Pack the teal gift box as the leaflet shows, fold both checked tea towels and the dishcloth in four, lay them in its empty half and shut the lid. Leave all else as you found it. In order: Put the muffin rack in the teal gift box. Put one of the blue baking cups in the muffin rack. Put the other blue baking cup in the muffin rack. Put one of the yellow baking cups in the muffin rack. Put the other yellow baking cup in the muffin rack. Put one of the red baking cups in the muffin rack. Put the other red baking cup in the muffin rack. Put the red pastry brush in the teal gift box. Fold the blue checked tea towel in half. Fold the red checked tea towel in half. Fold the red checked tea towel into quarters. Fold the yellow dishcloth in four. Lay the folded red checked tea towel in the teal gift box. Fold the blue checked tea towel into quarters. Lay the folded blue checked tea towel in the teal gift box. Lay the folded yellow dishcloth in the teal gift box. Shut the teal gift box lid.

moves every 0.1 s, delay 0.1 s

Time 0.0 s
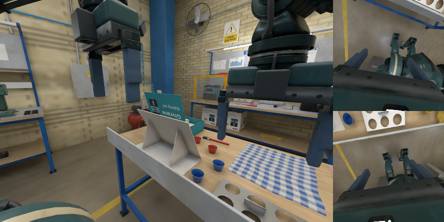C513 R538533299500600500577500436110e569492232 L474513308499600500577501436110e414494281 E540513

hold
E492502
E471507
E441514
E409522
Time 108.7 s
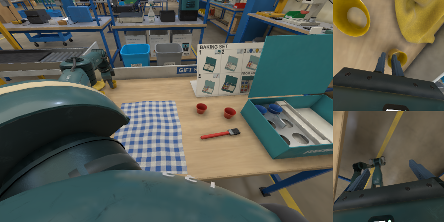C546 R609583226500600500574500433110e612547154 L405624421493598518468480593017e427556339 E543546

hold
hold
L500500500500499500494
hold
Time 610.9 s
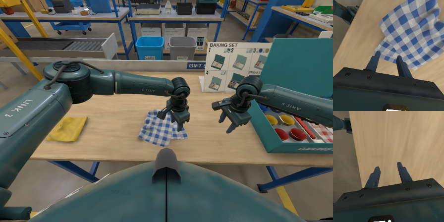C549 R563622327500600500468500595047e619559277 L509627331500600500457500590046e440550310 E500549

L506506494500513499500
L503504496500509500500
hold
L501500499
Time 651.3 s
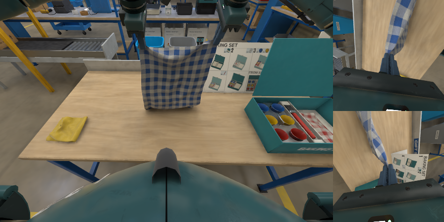C549 R542550370498593536495464593002e593527301 L475552366497593536499536407002e418513301 E500549

R501511476492500500500 L501511477493500500500
R501512476492500500500 L501512476493501499500
R501512477493499500500 L501512476492500499500
R501512478492500500500 L501513478492500500500e495501498
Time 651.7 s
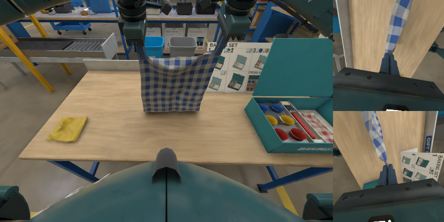C549 R543555360498597525495475597002e596529300 L476557356499597526499526403002e415515301 E500549

R501514479492500499500 L502514479492500500500
R501516479492500499500e505502497 L501515479492500500500
R500517479491500500500e507500495 L500517479491500500500
R500518479491500500500e507499495 L501518479491500499500
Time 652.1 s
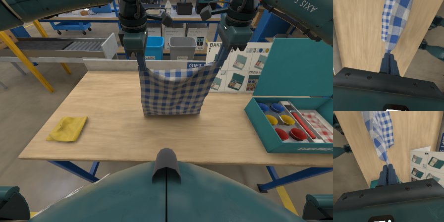C549 R543561350499599514495486599002e599531298 L477563346499599514499514401002e413516300 E500549

R501519480492500500500e506501496 L501519479491500499500
R501520480492500500500 L501520480492500500500
R501521479491500500500 L501520480492500500500
R501520480491500499500 L501520480491500500500
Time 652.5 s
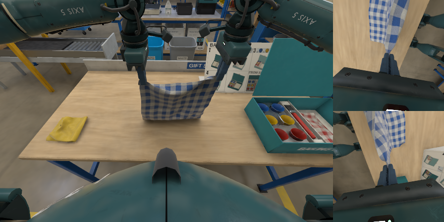C549 R544570341499600502495498600002e602532296 L477572337500600502499502400002e411520301 E500549

R501520480491499499500 L500520480491500500500
R501520480492500500500 L501520480492500499500
R501519480492500500500 L501519481492500499500
R501519481492500500500 L501519480492500500500
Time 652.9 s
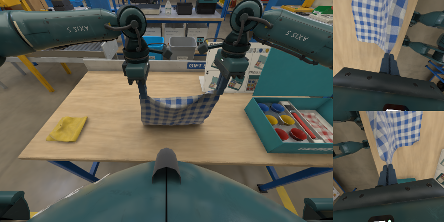C549 R544579332500599489495511599002e604536295 L478581328501599489499489401002e410525301 E500549

R500519481492500500500 L501519481492500500500
R500519481493500500500 L501519481492500500500
R501519481493500500500 L501519481493500499500
R501519481492500499500 L501519481493500499500
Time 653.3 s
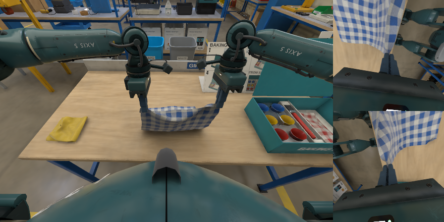C549 R545588323501597477495523597002e607541294 L478590319501597477499477403002e408532302 E500549

R501519482492500499500 L500519481492500500500
R501520482493500500500 L500519482492500500500
R501519482493500500500 L501519483493500500500
R500514486494500500500 L501515486494500500500
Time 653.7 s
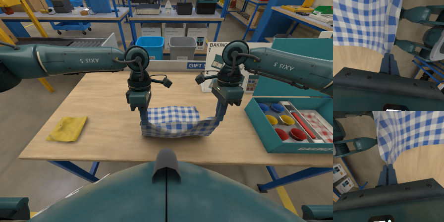C549 R545597315502594466495534594002e608546293 L478599311502594466499466406002e408537303 E500549

R500510491496500500500 L501510490496500499500
R500506495 L500505495
hold
L500500500
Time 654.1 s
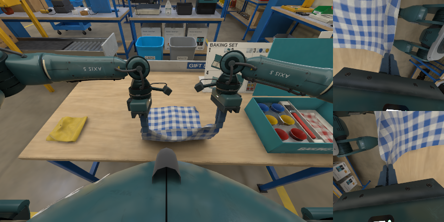C549 R545600312502593463495537593002e608547292 L479602308502593463499463407002e408539302 E500549

hold
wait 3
R500504501 L498505500
R499510501501500500500 L496510501501500501500
R498515503502500500500 L494515503502500501500
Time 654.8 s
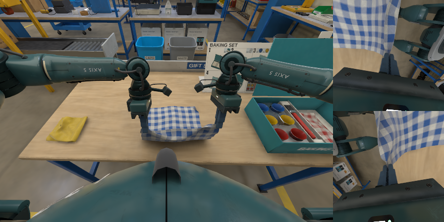C549 R545602312502593463495537593002e608548292 L478604308502593463499463407002e407540302 E500549

R498516505502500500500 L494516505502500500500
R498514508503500500500 L494514507503500500500
R498510511505499500500 L494510511505500500500
R498507516506500500500 L496507515506500500500
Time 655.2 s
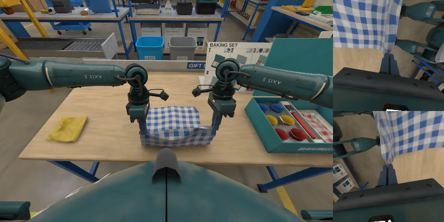C549 R544607315502594467495533594002e607550293 L476609311501594467499467406002e406542302 E500549

R498506520506500500500 L497506520506500500500
R499505523506500501500 L497506524506500501500
R499505525506500501500 L497506525506500501500
R498506526507500500500 L497506525507500500500
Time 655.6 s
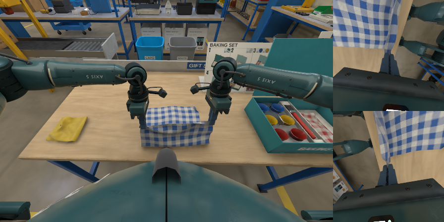C549 R544610324501597475494525597002e605551294 L474612320501597475499475403002e407542302 E500549

R498508525507500500500 L497506525507500500500
R498509525506500500500 L498507526507500500500
R498509526506500500500 L498508526506500500500
R499509526507500500500 L498509526506500500500
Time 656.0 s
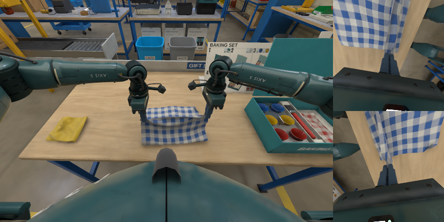C549 R543614337501599485494515599002e600552298 L472615332501599486499486401002e409543303 E500549

R498510526507500501500 L498509526507500501500
R498511524506500501500 L498510524507500501500
R498512523506500500500 L499511523506500500500
R499514522505500500500 L498513522505500500500
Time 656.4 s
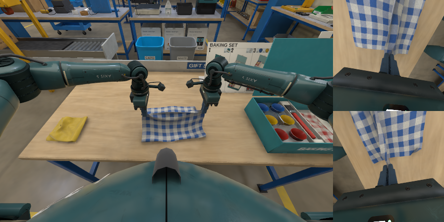C549 R542618346500600493494507600002e597553299 L472619342500600494498494400002e411545304 E500549

R499515521504500500500 L499514521504500500500
R499516520504501500500 L499515519504499500500
R498516519504500500500 L499516518504500500500
R499516517504500500500 L498516517504500500500
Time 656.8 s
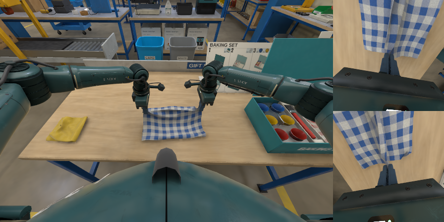C549 R541625355500600499494501600002e593556301 L471625351500600500499500400002e415548305 E500549

R499516516503500501500 L499515516503500500500
R499515515503500501500 L499514515503499500500
R500513513 L499513514502498500500
R500512511 L499512511501498500500
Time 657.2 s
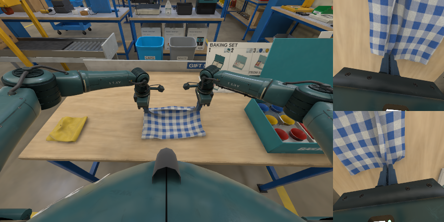C549 R541632362499600503494497600002e588560303 L470632358500600504500504400002e419552306 E500549

R499511510501500500500 L500510510501498500500
R499509507 L500508508
R500506505501500500500 L500506505501499500500
R500503503
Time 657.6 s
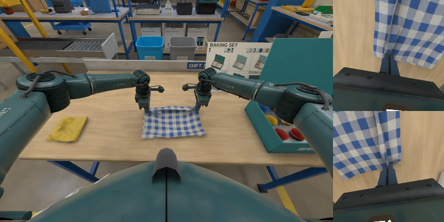C549 R540636366499600504494496600002e583562304 L470636362499600505502505400002e423556307 E500549

hold
hold
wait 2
R500502501 L499502501
R500504502 L498504502
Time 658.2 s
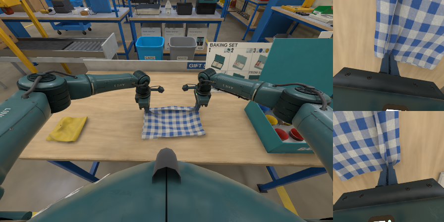C549 R540637366499600505494495600002e583563304 L470637362499600505502505400002e423556307 E500549

R500507503501500499500 L498506503500499500500
R501508504 L498507504
R501507504 L498506504501499500500
R500505503 L498504502501499500500
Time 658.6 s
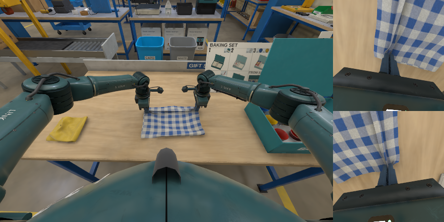C549 R541640368500600505494495600002e581564305 L469639363500600505503505400002e424558307 E500549

L498502501
hold
R501500500
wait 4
R501500500500500500514 L500500500500500500515
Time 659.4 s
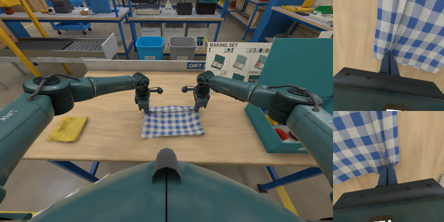C549 R541640368500600506494494600002e580564305 L469640364500600506504506400002e424558307 E500549

L500500501
R500500501
L500499501499500500500
hold
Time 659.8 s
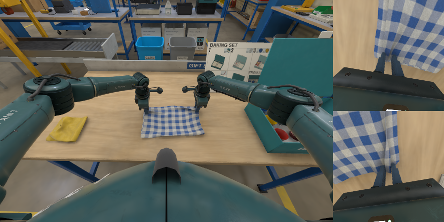C549 R541640368500600506494494600016e581564305 L469640364500600505504505400017e424558307 E500549

hold
R500500501
L500500501501500500500
R500500504501500500500 L500500503502500500500
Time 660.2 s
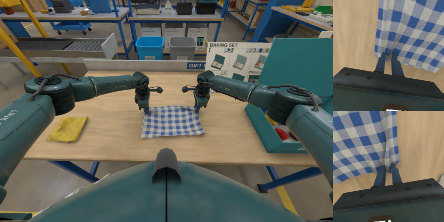C549 R541640369500600506494494600016e580564305 L469640364500600505504505400017e425558307 E500549

R500500506502500500500 L500500506502500500500
R500500509502500500500 L500500508502500500500
R500500510502500500500 L500500509502500500500
R500500510503500501500 L499500509503500500500
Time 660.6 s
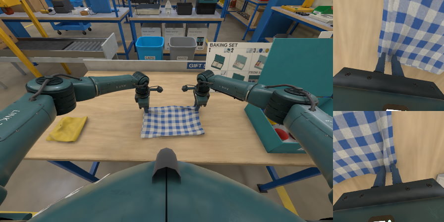C549 R541640372500600508494492600016e579564305 L469639367499600508504508400017e425558307 E500549

R500500510503500500500 L499500510503500500500
R500500510502501500500 L500500510502500500500
R500500510502500500500 L500499509502500500500
R500498508502500500500 L499498507502500500500
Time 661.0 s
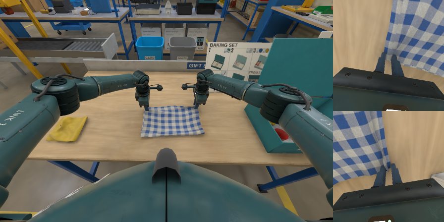C549 R541640376500599512494488599016e575565306 L468639372499599512504512401017e428559307 E500549

R500494505502500500500 L500494505502500500500
R500484503 L501486503
R501475501501500500503 L500477502501500500503
R500472500500500500500 L500474500500500500500
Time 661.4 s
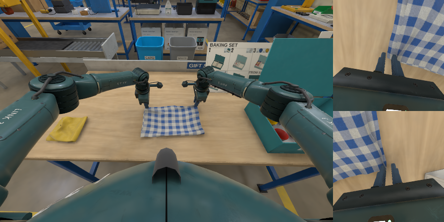C549 R541636378499599514494486599016e576563306 L468635373499599514504514401017e428557307 E500549

R500474498498500500510 L500475499498500500509
R500476495497500500500 L501478496497500500500
R501479492497500500503 L500480493497500500503e495485501
R500485491497500500500e507490499 L500484492497500500500
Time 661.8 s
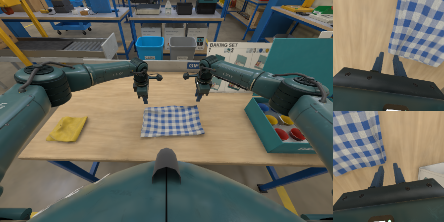C549 R541623376500599511494489599029e580556307 L469624371499599511504511401030e424549308 E500549

R500490493e505491500 L500489494498500500500
R500495496 L500495497
R500499499499500500500 L500499499499500500500
hold
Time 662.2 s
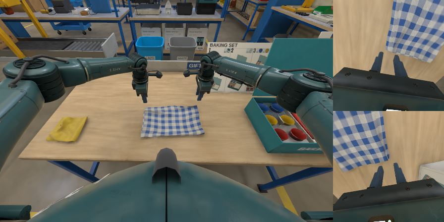C549 R541621374500600509495491599029e582554307 L468621370499600509504509400030e423547308 E500549

hold
hold
B500495500
R500500500 B500487500
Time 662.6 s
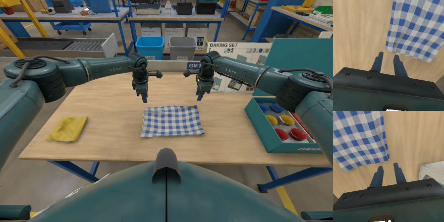C549 R541621374500600509495491599029e581554307 L468621370499600508504508400030e423548308 E500549

B501479500
B501474500
B501471500
B500472500
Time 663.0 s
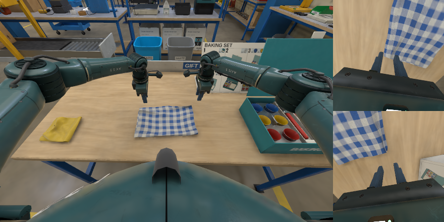C549 R541621374500600509495491599029e581554307 L468621370499600508504508400030e424548308 E500549

B500476500
B500483500
L499500500 B500492500
hold
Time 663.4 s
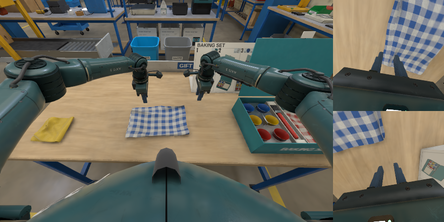C549 R541621374499600509495491599029e580554307 L468621370499600508504508400030e423548308 E500549

hold
R500500500500496500500 L500500498500504500500 B500500500
R501500500500491499500 L501500496500509500500
R501499500500487499500 L501499494499513501500
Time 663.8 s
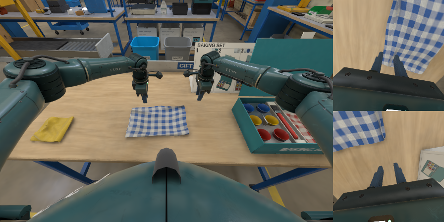C549 R541621374499600509490491599029e581554307 L469621369500600508500508400030e423547308 E500549

R499498500500484498503 L500498493499516501500
R499499500500482498500 L500499493499517500500
R500499500501482498500 L500499493499517500503
R500499500501483499500 L501499492499518501500
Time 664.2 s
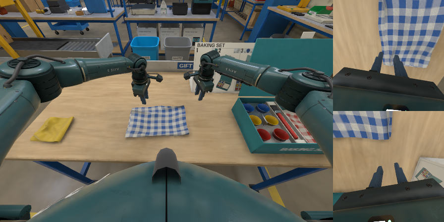C549 R541620374500600508466492594032e581554307 L469620366501600507476507403030e421547307 E500549

R500499500500482499500 L501499492499518501500
R500499499500482498500 L501499492499517501500
R500499499500482498500 L501499492499517500504
R500500500500483498500 L501499492499518500500
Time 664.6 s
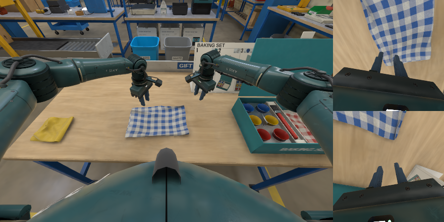C549 R541620374500600509442493581032e582553307 L469620363501600505451505413033e419547307 E500549

R500500500500483498500 L501500492499518501500
R500499500500482499500 L501500492499517501500
R500499500500482499503 L501499492499517501500
R500499500501483498500 L501499492499517500500
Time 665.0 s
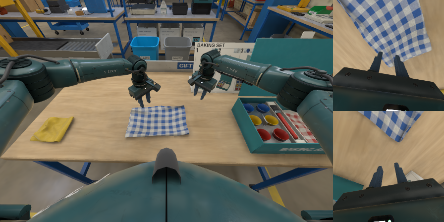C549 R541620374499600508422494563032e582553307 L470620359501600503430503429034e418546306 E500549

R500500500501483498500 L501500492499517500503
R500500500500483499500 L501500491499517501500
R500500500500482499500 L502500491499518501500
R500500500500482498500 L502500492499518500500
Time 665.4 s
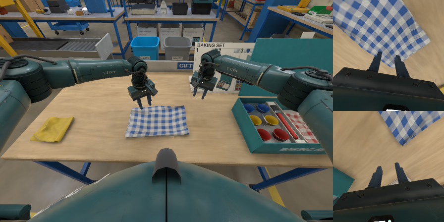C549 R541619374499600509407496536035e582553307 L470619355500600501412501453037e416546306 E500549

R500500500500483498500 L502500492499517500500
R499500500500483498500 L501500491500517500500
R500500500500482498503 L502500491500518500500
R500500500500482499500 L502500491500518500500
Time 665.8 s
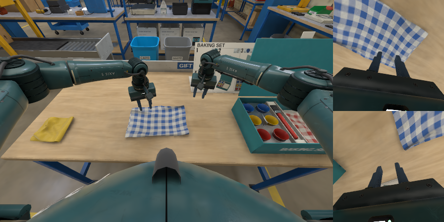C549 R541620374500600509401499514035e582553307 L471619352500600500403500475037e415546305 E500549

R501500500500483499500 L503500491500518500500
R501500500501483498500 L503500491501517500500
R501500501501482498500 L503500490501517500503
R501500501500482498500 L503500490500518500500e499495500
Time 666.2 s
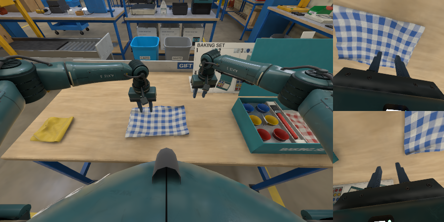C549 R541619374500600509401501483038e582552307 L473620347500600500400500505037e413546305 E500549

R500500500500482498500 L504500490500518500500
R500500500500482499500 L505499490500518500500
R501499501500483499503 L504500490500517500500
R501500501500483498500 L504500491500517500500
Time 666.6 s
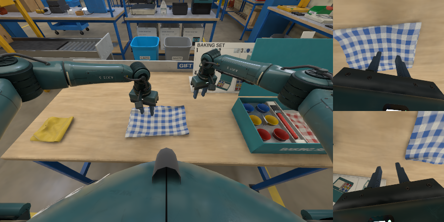C549 R541619374499600509408503460039e582552307 L474619343500600500404500529040e413544305 E500549

R501500501500482498500 L505500491500518500500
R501500501500482498500 L505500491500518500500
R501500500500483498500 L505500490500518500503
R500500500501483499500 L505500491500518500500
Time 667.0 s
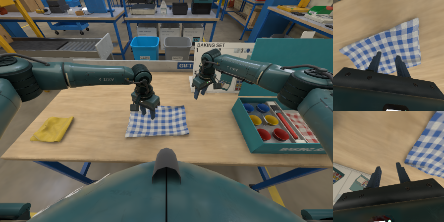C549 R542619375500600508422505437041e581552307 L476619339500600500416500554040e413544305 E500549

R500500501501482499500 L505500492500518500500
R501500501500482498500 L506500492500518500500
R501500500500482498500 L506500492500517500500
R500499500500482498500 L506500492500517499500
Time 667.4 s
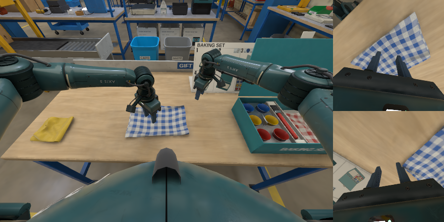C549 R542619375500600509442507419041e582552307 L479619336500600500434500575043e413544305 E500549

R500500501500483499503 L506500493500518499500
R500500501500483499500 L506500493500518500500
R500500500500482498500 L506500494500518500500
R500500500500482498500 L506500494500518500500
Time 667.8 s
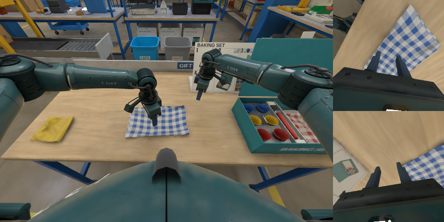C549 R542619375500600509470508405044e581552307 L482619332500600500459500591043e414544305 E500549

R499500500500482499500 L507500494501517501500
R499500500500483499500 L508501494501517501500
R499500500499483499500 L508501495501518500503
R499501501499482499500 L508501495501518500500
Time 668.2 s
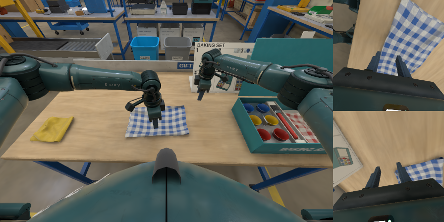C549 R542619375499600508493508401044e581552307 L485619330499600501482499598043e416544306 E500549

R498501501500482499500 L509500495501518501500e509496503
R498501500500483499500 L509500494501517501500e510497503
R498501500500483499503 L510500495501517500500e507499502
R498501500499482498500 L510501495501518500500e507498502
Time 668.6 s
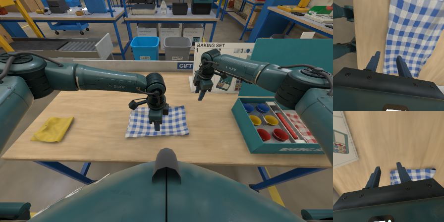C549 R541620375498600507523507403045e580552308 L489620328499600503512497599046e420544307 E500549

R497501500499482498500 L510501495501518501500
R497501500500483499500 L511501495501518501500
R497501500500483499500 L512502496500517500503
R497501500499482499500 L512502497500517500500
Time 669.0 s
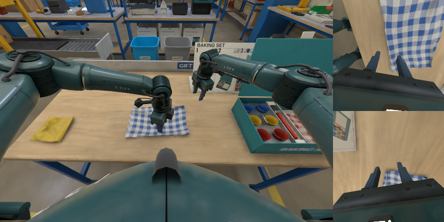C549 R540620375499600506545506411047e578552308 L493620326498600504536497593046e423543308 E500549

R496501500499482499500 L513501497501518501500
R496502500500483499500 L513501497501518501500
R496502500500482499500 L513501498501517500500
R495502500500482499500 L513502498501517500500
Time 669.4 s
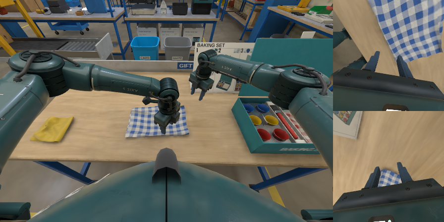C549 R538621375499600505568504427047e576552309 L499621325498600505559497581049e428544309 E500549

R495502500500483499503 L514502498501518500500
R496502500499483498500 L514502499501518500500
R496502500499482499500 L515502500501517501500
R494503499500483500500 L516503501500517501500
